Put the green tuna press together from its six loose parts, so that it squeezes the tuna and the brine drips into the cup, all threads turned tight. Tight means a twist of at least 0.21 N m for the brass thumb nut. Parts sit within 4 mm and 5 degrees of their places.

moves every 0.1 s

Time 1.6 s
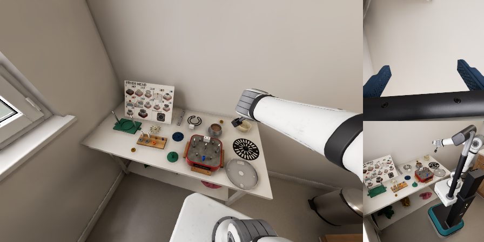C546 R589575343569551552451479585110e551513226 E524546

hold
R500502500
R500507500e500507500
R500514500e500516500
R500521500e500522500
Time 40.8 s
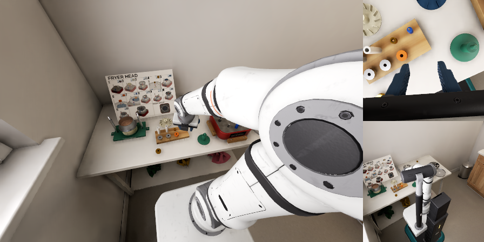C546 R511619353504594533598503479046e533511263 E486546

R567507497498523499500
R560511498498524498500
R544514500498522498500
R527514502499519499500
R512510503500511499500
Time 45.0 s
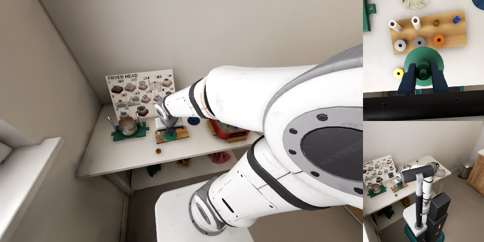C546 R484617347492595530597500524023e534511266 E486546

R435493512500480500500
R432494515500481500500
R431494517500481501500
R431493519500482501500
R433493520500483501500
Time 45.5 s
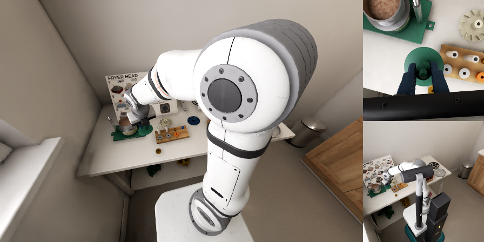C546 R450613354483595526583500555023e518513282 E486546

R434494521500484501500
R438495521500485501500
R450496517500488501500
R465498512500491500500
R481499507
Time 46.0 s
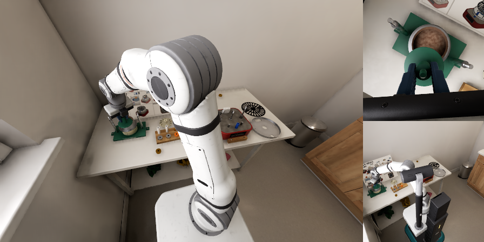C546 R423610362478595521568500573023e501519295 E486546

hold
hold
hold
hold
R498502511501500501500
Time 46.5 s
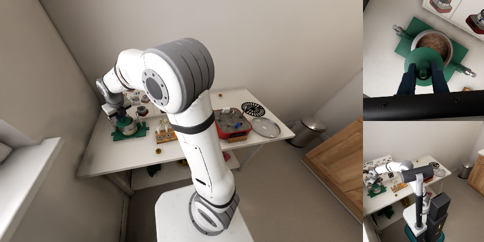C546 R421610363477595521568500574023e500519296 E486546

R496505521
R496509523
R497511517
R499510508
R500511503
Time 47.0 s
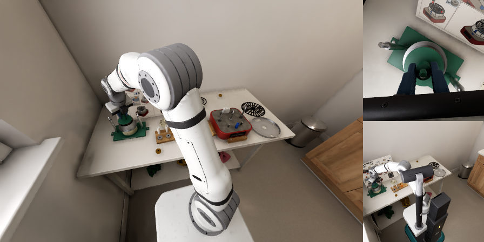C546 R419614372476595521567500574023e496522302 E486546

R500513500
R500514500
R500514500
R500512500
R500508500
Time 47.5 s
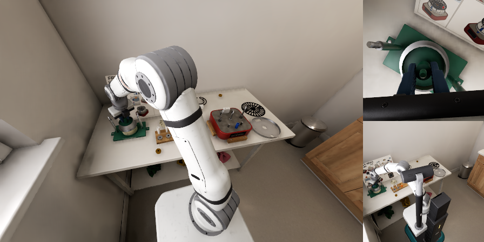C546 R419621372476595521568500574023e494524304 E486546

hold
hold
R500500500500500500515
hold
hold
hold
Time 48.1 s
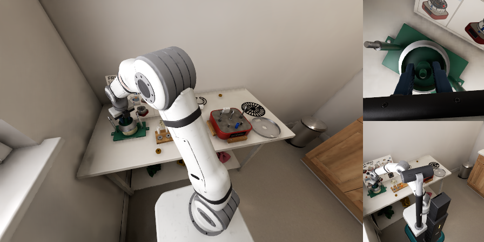C546 R419622372477595521568500574034e493524304 E486546

hold
hold
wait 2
R500488500
R500475502
R498466513501503501500
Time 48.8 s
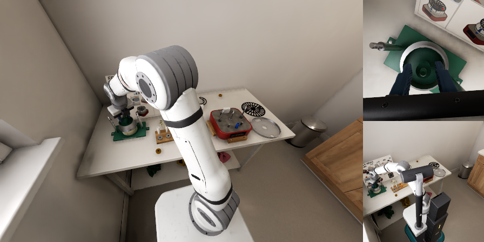C546 R419617372477595521568500574038e495523303 E486546

R498467528502507501500
R508481541502509501500
R524496546502510501510
R542505541502510501500
R554508531502509501500
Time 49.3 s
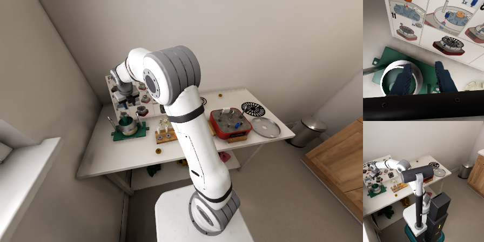C546 R427610391478594528578499563042e497525308 E486546

R560508523502508501500
R561508522502509501500
R561508523502509501500
R561508522502509500500
R561508522502509500500
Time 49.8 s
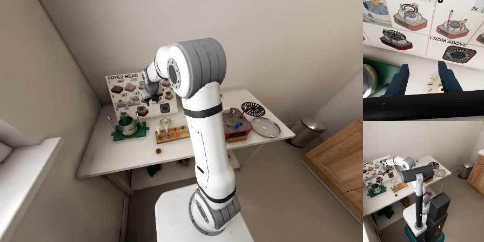C546 R458614403481592534586499550048e509521309 E486546

R561509522502509500500
R561509522502509501500
R561508522502508501500
R560511523501508500500
R558515523501508500500
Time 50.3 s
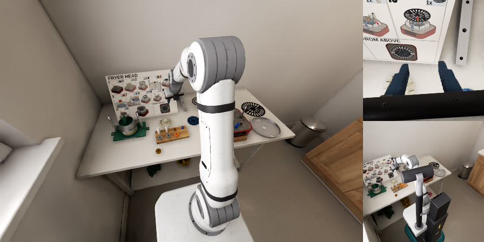C546 R489619415485591538593500537048e519521314 E486546

R552523523502509501500
R544530521503510501500
R527533516502509500500
R512529511501507500500
R503517505
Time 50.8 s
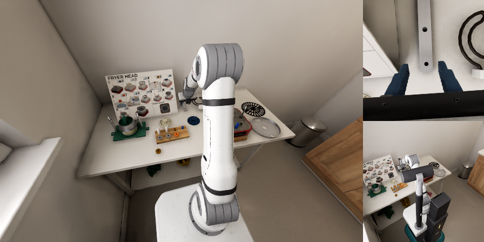C546 R507633424490590543597500523048e523527324 E486546

hold
hold
hold
R499507506500501500500
R499514512
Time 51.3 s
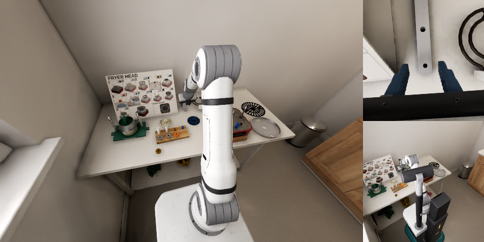C546 R507635425490590543598500521048e523528326 E486546

R498519514500501500500
R498519512
R498517509
R499515508
R499509504
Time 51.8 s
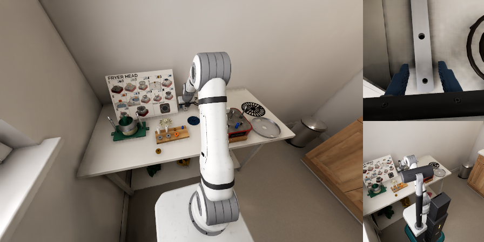C546 R507644431491590543598500520048e522534334 E486546

hold
hold
R500500500500500500470
hold
hold
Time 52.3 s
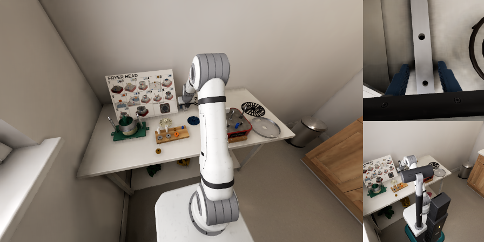C546 R506645431491590543598500520042e521535335 E486546

hold
hold
hold
hold
hold
R500487500
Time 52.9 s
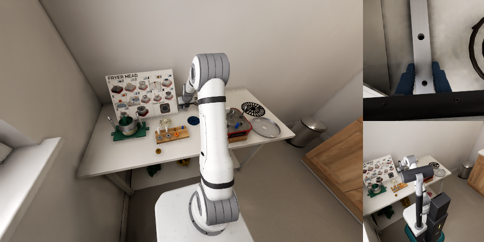C546 R506645431491590543598500520027e521535335 E486546

R502474498500499500500
R507462488501493500500
R514460475501485500500
R522461462501481500500
R527466454500480500500
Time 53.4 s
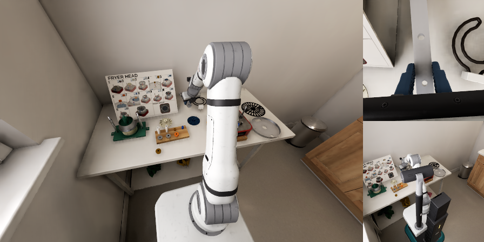C546 R513627420482589541592500540027e526525321 E486546

R528469450500480500500
R525470449500479500500
R511470449500475500500
R492471452500472500500
R466477464499472500500
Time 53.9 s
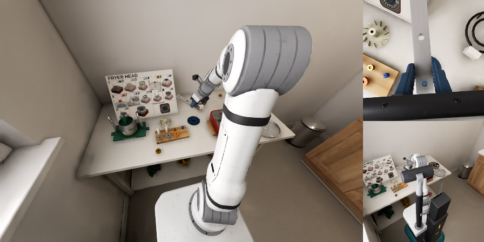C546 R518612395467589530567499575027e532515299 E486546

R447484477499474500500
R436490488499476500500
R433493493500478500500
R433494494500480501500
R433495495500480501500
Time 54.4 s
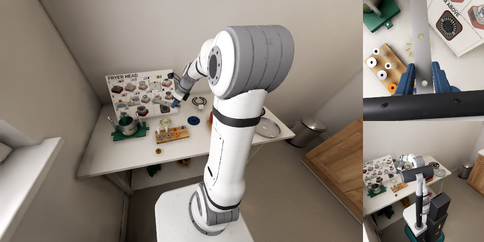C546 R486608389459590514533500595027e526515298 E486546

R433494495500480501500
R432494495500480501500
R433494495500480501500
R434495495500480501500
R436495495500481501500
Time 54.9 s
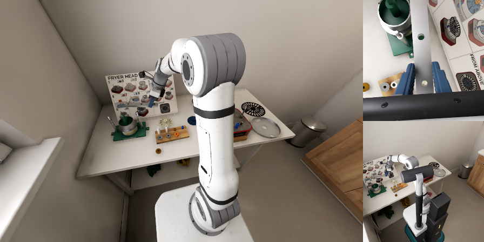C546 R453605387456590499498500600027e515519307 E486546

R440495495500483501500
R453496496500486501500
R467498497500490501500
R483499499
R493499499
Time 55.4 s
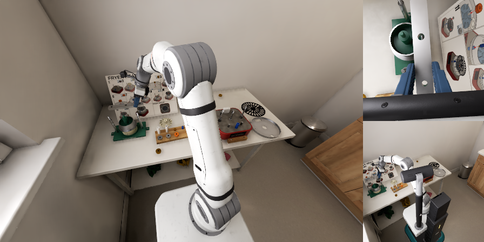C546 R435604385457590491480500598027e505524313 E486546

R499499499500500500500
hold
hold
R497500488
R493502476
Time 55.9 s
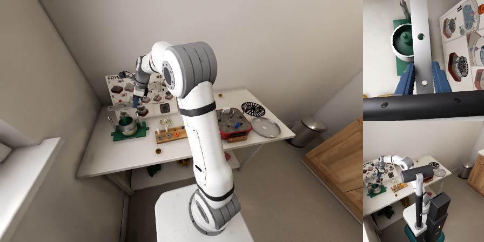C546 R434604382457590491480500598027e505524312 E486546

R492504471
R494507477499499500500
R497510487
R499511495
R500513498
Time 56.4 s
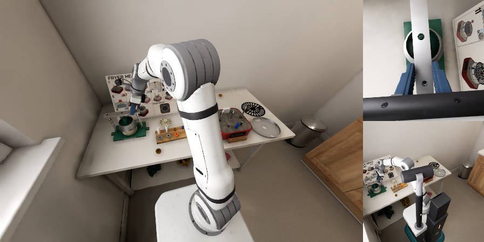C546 R432609374457590490479501598027e505522308 E486546

R500514500
R500515500
R500514500
R500509499
hold
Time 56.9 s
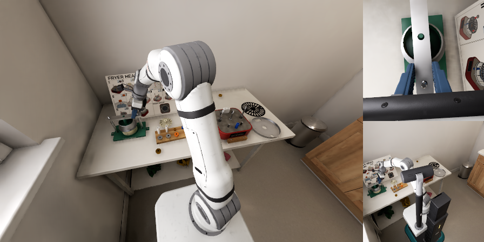C546 R432615374457590490479500598027e504523310 E486546

hold
hold
R500501500500500500515
hold
hold
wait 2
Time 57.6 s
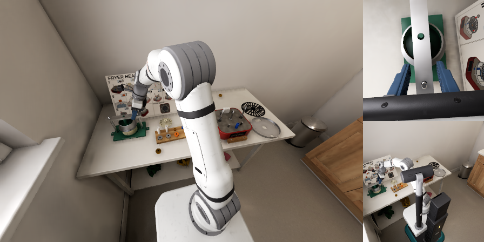C546 R432615374457590490479500598042e504523310 E486546

hold
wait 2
R500486500500499500500
R501473497501497499500
R504470486503491496500
R508478474505486494500
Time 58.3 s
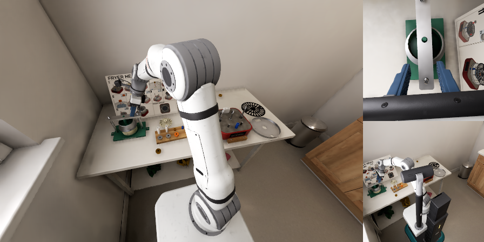C546 R433607372460591490473499596042e505521306 E486546

R512491466506483493500
R518503463506482492506
R526515463505482492500
R533522464505482492500
R538526467506482492500
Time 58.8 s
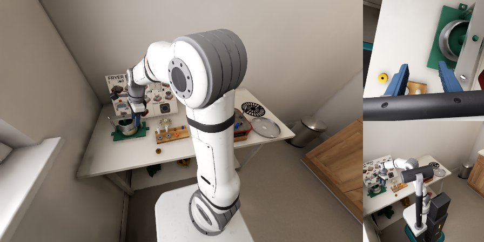C546 R444610354475596490445495583048e511516294 E486546

R539528469506482492500
R539530470505483492500
R540532471505484493500
R537532473505484493500
R532532477505483492500
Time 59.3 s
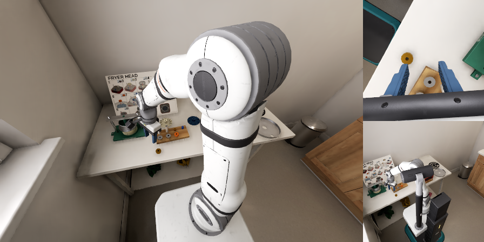C546 R463626339490599494422496562048e517513285 E486546

R522528485505484492500
R513523492505486494500
R506513497503491496500
hold
hold
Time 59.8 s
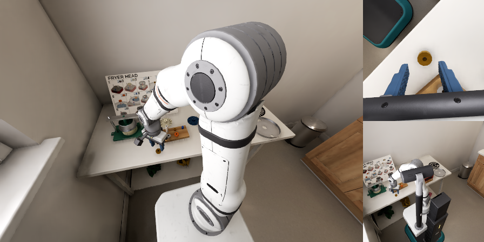C546 R470635335500600500411500546048e516513286 E486546

R500500500500500500500
R500501500
R499508500500501500500
R499515500
R498520501500501500500
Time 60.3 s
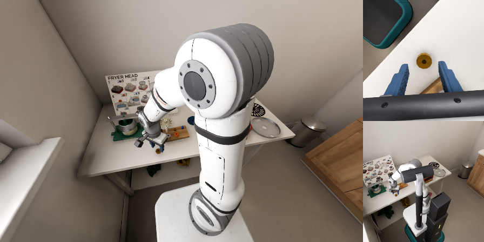C546 R470639335500600500411500546048e514514287 E486546

R499520500
R500518500
R500514500
R500508500
hold
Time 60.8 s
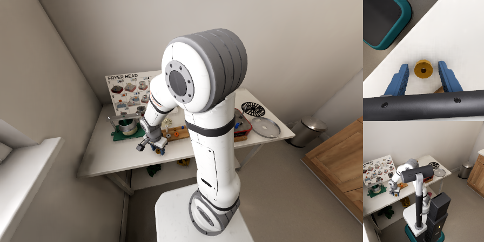C546 R470647335500600500412500547048e509516293 E486546

hold
R500500500500500500470
hold
hold
hold
hold
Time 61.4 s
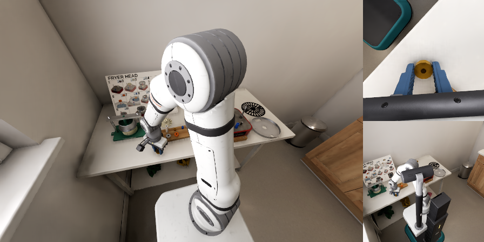C546 R470647335500600500412500547028e509516293 E486546

hold
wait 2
R499487501500498500500
R497474502500494500500
R489465505500488500500
R479466509500483500500
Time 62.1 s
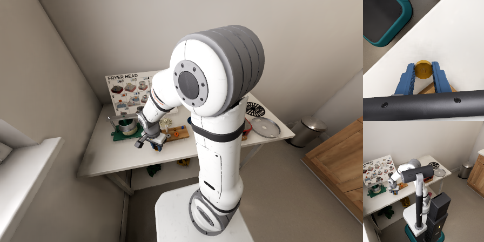C546 R468638336500600500408500539027e513514289 E486546

R467471515500480500500
R460476518500480500500
R456479520500480500500
R455479520500480500500
R455479520500480501500
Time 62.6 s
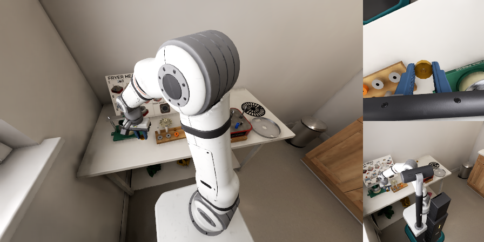C546 R448625345501600500400501504027e506517292 E486546

R455479520500481501500
R455480520500481501500
R455479520500480501500
R455479519500480500500
R455479520500480500500
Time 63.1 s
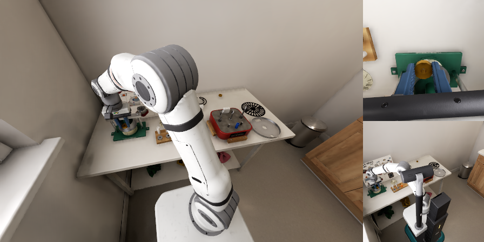C546 R425614355500600500405500470027e492523300 E486546

R455480520500480501500
R457481519500481501500
R464484516501484501500
R473488512501488500500
R486493506500494500500
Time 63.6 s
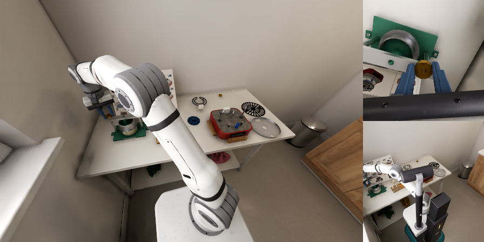C546 R405605363500600500418500443027e479534308 E486546

R495497502
hold
hold
R496503506
R493507511
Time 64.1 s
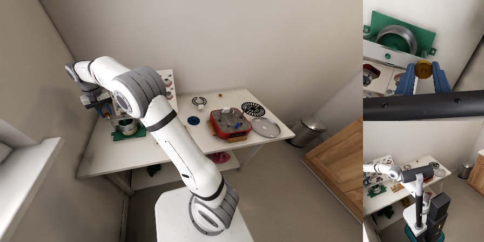C546 R403605365500600500419500441027e477536310 E486546

R493509511
R496508506
R499507502
R500508501
R500508500
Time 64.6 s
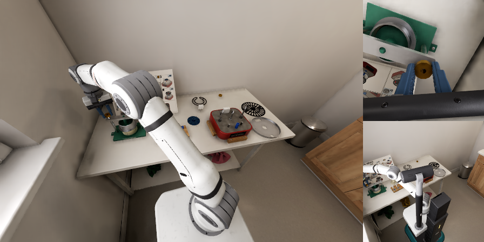C546 R401609368500600500419500441027e475539312 E486546

R500507500
R500504500500503500500
R500502500500511500500
R500500500500530500500
R500500500500549500500
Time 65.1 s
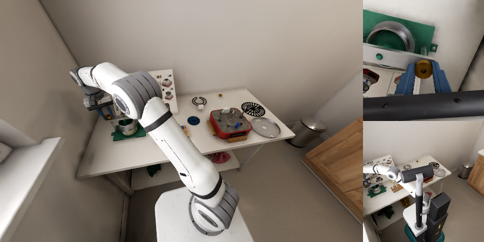C546 R401611367500600500409500458027e474539312 E486546

R500501500500559500500
R500501500501561500500
R501501500500562500500
R501501500500562500500
R501501500500562500500
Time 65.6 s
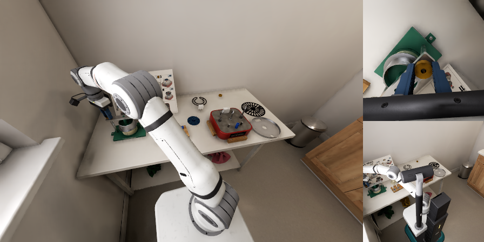C546 R401611368500600500419500559027e475539312 E486546

R501501500500561500500
R501501500500561500500
R501501500500562500500
R501501500500562500500
R501501500500562500500
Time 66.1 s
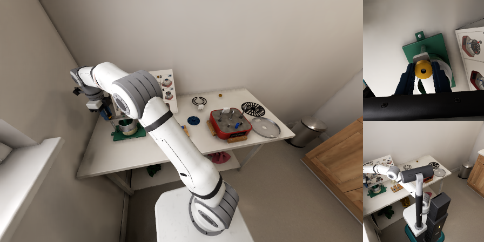C546 R401611368499600501515500599027e475539312 E486546

R501501500500561500500
R501500500500561500500
R501500500499562500500
R501500500499562500500
R501500500500562500500
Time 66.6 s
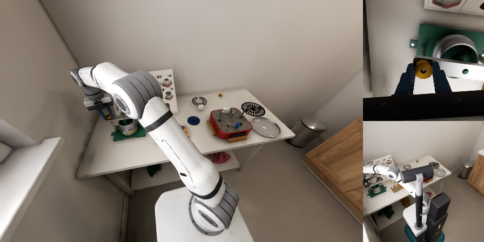C546 R401611368500600500594500533027e475539312 E486546

R501501500500562500500
R501501500500562500500
R500501500499561500500
R500501500499561500500
R500501500500562500500
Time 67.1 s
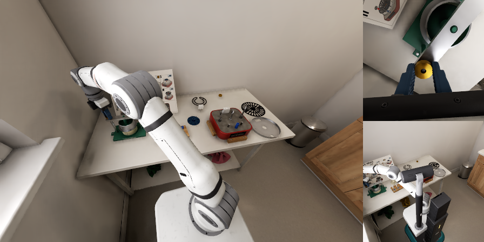C546 R401612368500600500573500432027e474539312 E486546

R500501500500562500500
R500501500500561500500
R500501500500561500500
R500501500500558500500
R500501500500538500500
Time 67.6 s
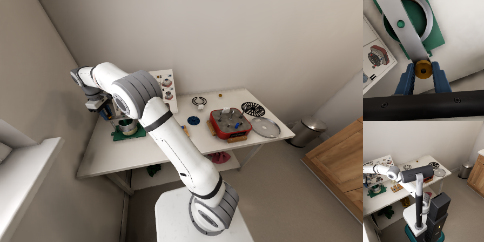C546 R401612368500600500475500403027e474539312 E486546

hold
R500500500500503500500
hold
hold
R500501500500499500511
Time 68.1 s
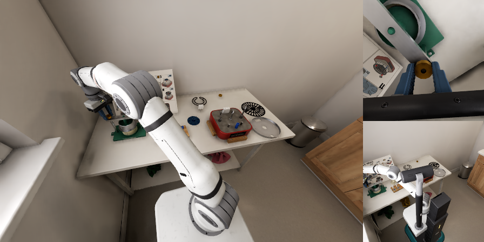C546 R401612367500600500462500408027e475539312 E486546

hold
hold
hold
R501499500500496500500
R500499500500477500500
